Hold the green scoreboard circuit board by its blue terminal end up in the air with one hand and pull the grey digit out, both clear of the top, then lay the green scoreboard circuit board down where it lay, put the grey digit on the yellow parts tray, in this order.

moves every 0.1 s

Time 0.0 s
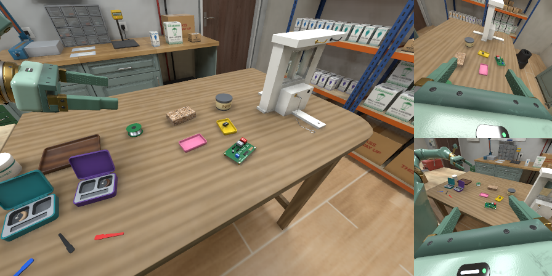C540 R576522287419524554549476584110e625576233 L449537332579535551554501416110e364525246

hold
L501499500500500499500
L504498501500500497500
L509496502500501492500
R500499499 L516493503499502487500
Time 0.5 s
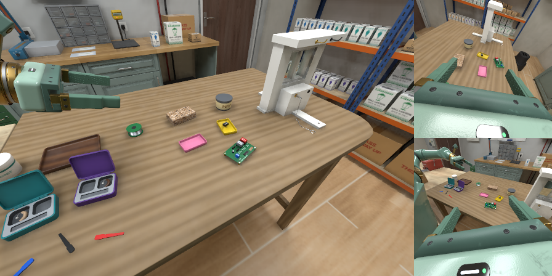C540 R577522287419524554549476584110e625576233 L451537333581531550553498415110e363527248

L523490505498503482500
L530489507497504478500
L537487508496504476500
L544487508494504476500e511530543
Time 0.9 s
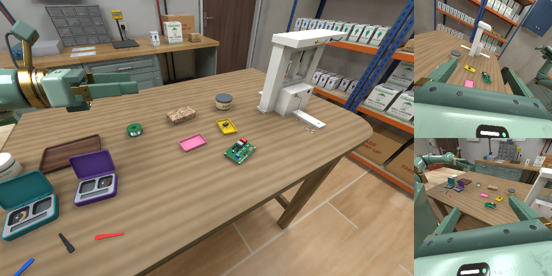C540 R577521287419524554549476584110e625576233 L463532336589507545545479413110e365537259

L552489507492504477500e518524549
L561492505489504481500e526515555
L569500501487505487500e533506558
L574508495486505493500e540496558
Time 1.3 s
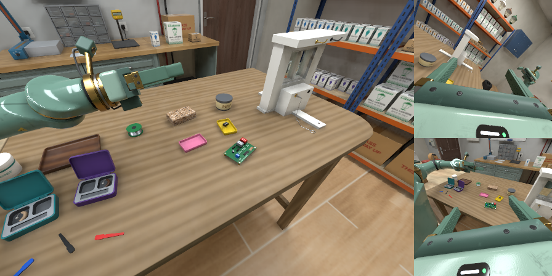C540 R577522287419524554549476584110e625576233 L487529338591489539530456416110e375544281

L575521489486503502500e544485554
L572532484488501510500
L564543481491500518500
L550552481495498524500
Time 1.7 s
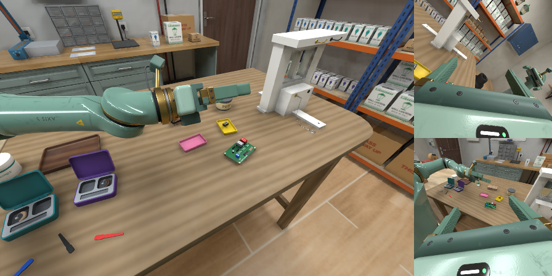C540 R577522287419524554549476584110e625576233 L517541333593505537533445424110e395535302

L533556486499496528500
L516556492503494531500e550450513
L501551499506492531500e548449506
L489543505508491529500e542454499
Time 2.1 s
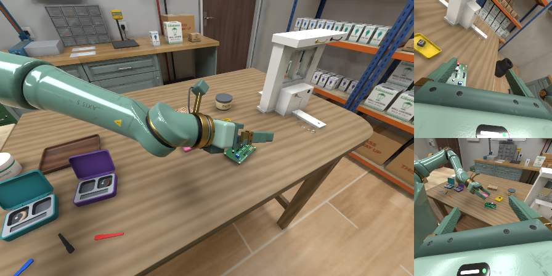C540 R577521287419524554549476584110e625576233 L526564330580540545558466426110e415517309

L482533510509492526500e535461495
L479523512509493522500e530469493
L481514511507494517500e521476493
L487507507505496511500e514485495
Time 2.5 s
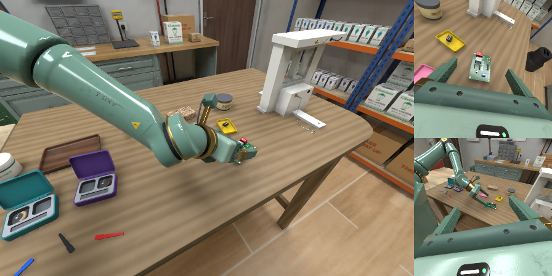C540 R577522287419524554549476584110e625576233 L519576335559556558572495431110e426505307

L494502503502498505500e508492497
hold
hold
hold
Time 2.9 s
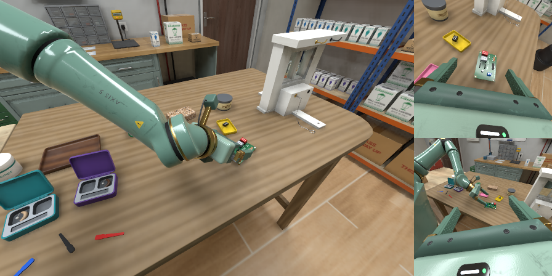C540 R577522287419524554549476584110e625576233 L517576336556557560573500432110e428503306

hold
hold
hold
L500499499
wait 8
R493503505499497499500 L504506500500500500486
R486506511498494497500 L510513501500500500468
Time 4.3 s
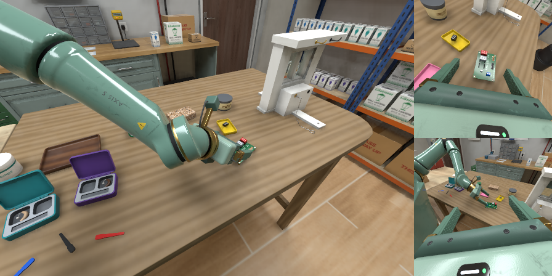C540 R575523289418526551546476586110e625576234 L519578336556558560573500432086e429503307

R478509519497489496500 L513518503
R473512524496486495500 L513520502500501500492
R470513525496485494500e493488532 L509518501
R471513524496486494500 L504514500
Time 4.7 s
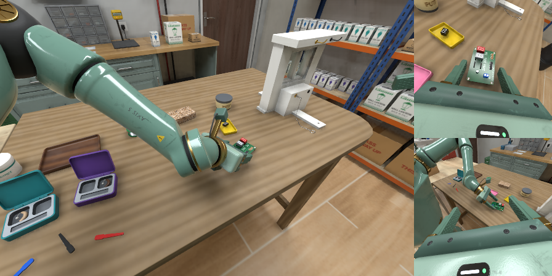C540 R564528298412535533527479594110e623571243 L523586336556558559573500432070e435510310

R477510519497489495500 L500508499
R484507512498493497500
R492503506499497499500
hold
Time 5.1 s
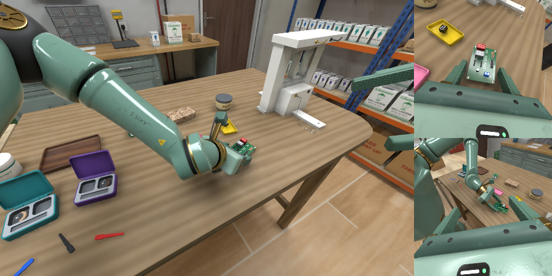C540 R558531303411539524517481597110e621568251 L523587336556558560573500432070e435512311

hold
L500499500500500500460
L500499500501500500460
L500499499501500500460
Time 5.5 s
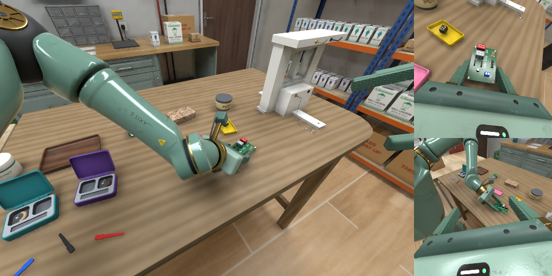C540 R558531303411539524518481597110e621568251 L523587337556557560573500432059e435512311

L500500499500500500490
L500499499500500500490
L500499500500500500490
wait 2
L499500499
hold
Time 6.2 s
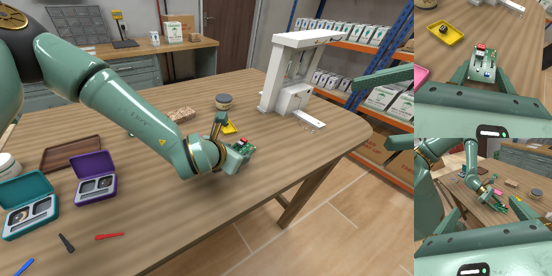C540 R558531303411539524518481597110e621568251 L523587337556557560573500432059e435512311

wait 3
R499499499
hold
hold
R500499499
hold
hold
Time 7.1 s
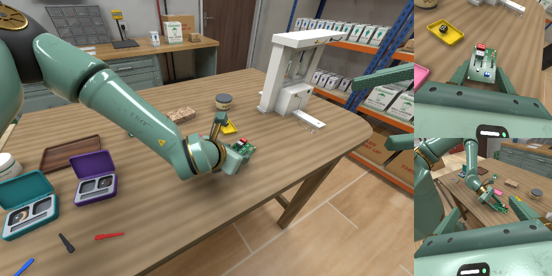C540 R558530303411539524518481597110e621568251 L523587336556557560573500432059e435512311

R494502504499497498491 L500489500
R487505510498493497481 L500479499
R479509517497490496500 L497471494500505500500
R474512523496487495491 L494468489500511500500
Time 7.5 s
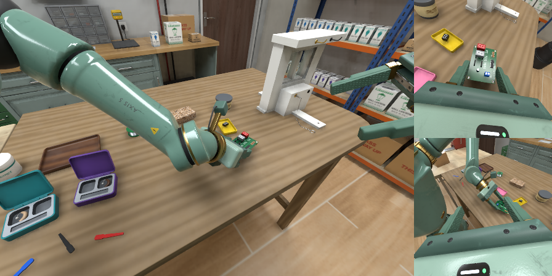C540 R552533309411543513506483598082e618566257 L522579335559557557570500428059e433506309

R470513526496485494500 L491469485500515500500
R469513527496485493490 L490473482500518500500
R470514528496485493500 L490476480500518500500
R470514528495484493491 L490478481500517500500
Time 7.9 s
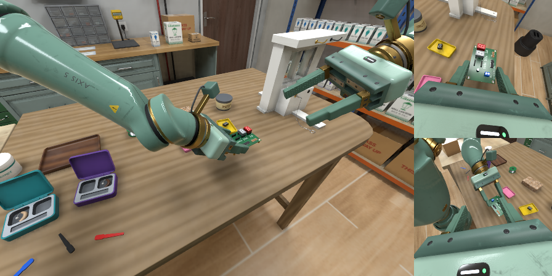C540 R541538319414550492485490598072e608557271 L519569328569557544553500415059e420498301

R470514528495484493500 L492482485500514500500
R470515527496485493490 L494488490500510500500
R471519520497488495500 L498493495500505500500
R473523511498492496491
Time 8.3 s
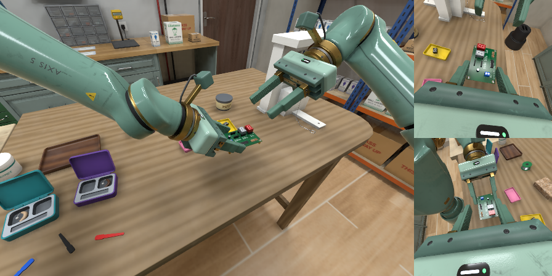C540 R528547330423556469462499593044e592544283 L517563324575557533540501408059e415494296

R481522503499496498500 L500499499
R488516498e492514503
R494509497
hold
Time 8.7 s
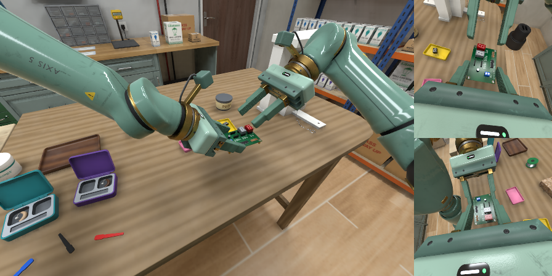C540 R523553330425557467460500592044e587548285 L516563324575557533540501408059e415493296

hold
hold
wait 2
R496505500500500500494
R493510500500500501488
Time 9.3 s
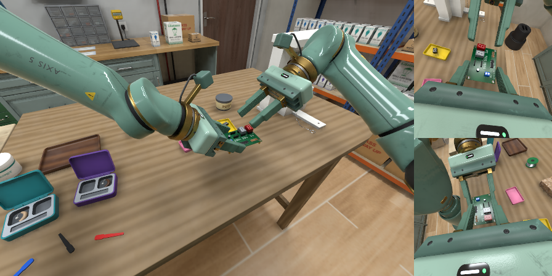C540 R522554330425557467460500592032e587549285 L516563324575557533540501408059e415493296

R492513499
R494513499500500501496
R497512499
R499509499
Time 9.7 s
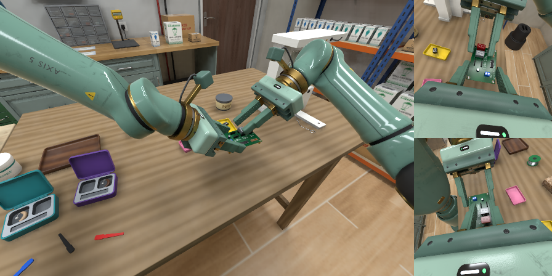C540 R520559330424556467460500592028e586553285 L516563324575557533540501408059e415493296

R500505499
R500502500
hold
R500499499501500500472
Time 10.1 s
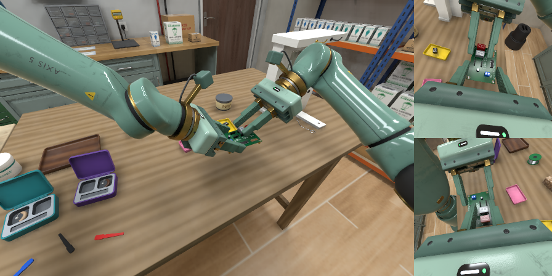C540 R520561330424556467460499592028e587554285 L516563324575557533540501408059e415493296

R500499499
hold
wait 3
R500498499
R500496499502500501500
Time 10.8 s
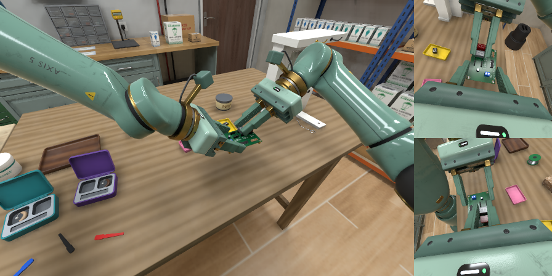C540 R520561330424557468460499592018e587554285 L517563324575557533540501408059e415493296

R500496499506500503500
R500496498508500504500
R500497499501500501500
R500496500492500497500
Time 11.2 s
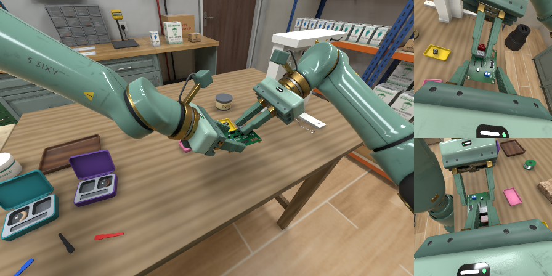C540 R520560330423556471460492591018e588555284 L516563324576556533540501408059e414494296

R499497501487500494500
R499497500488500495500
R500497499497501499500
R501497498507501503500
